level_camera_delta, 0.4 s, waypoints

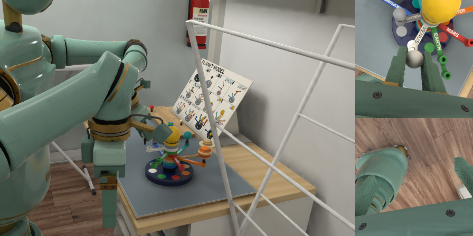R -91 356 516, 0 100 0, 15 0 -99, 110. L -67 439 976, 38 87 31, 63 0 -78, 22. Base. Camera 601, 2 36 93, 100 -7 0

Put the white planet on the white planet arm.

R500500500 L508502506500500500478 B500500500
